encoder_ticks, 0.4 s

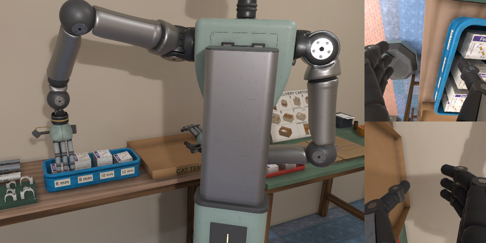R joints -5 13 -72 96 17 8 1, 304 232 968, 57 82 0, 0 0 100, 49, tips 0 -34 145, 23 33 147, 0 33 146, -23 33 147. L joints 68 144 -120 108 -43 4 -90, -63 630 966, -1 1 -100, 79 62 0, 109, tips 0 64 145, 23 -63 147, 0 -62 147, -23 -62 147. Torso joints 878. Base. Camera -1098 -35 1488, 93 19 -30, 21 -98 2
1986,2198,1230,3143,2242,2140,2061,49,0,-34,145,23,33,147,0,33,146,-23,33,147,2820,3682,680,3282,1555,2090,1022,109,0,64,145,23,-63,147,0,-62,147,-23,-62,147,878,0,0,2048

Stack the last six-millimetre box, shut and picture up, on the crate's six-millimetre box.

1986,2199,1230,3144,2242,2139,2061,49,0,-35,145,23,32,147,0,33,146,-23,32,146,2789,3681,667,3293,1591,2099,1028,110,0,65,145,23,-63,147,0,-63,147,-23,-63,147,877,0,0,2048
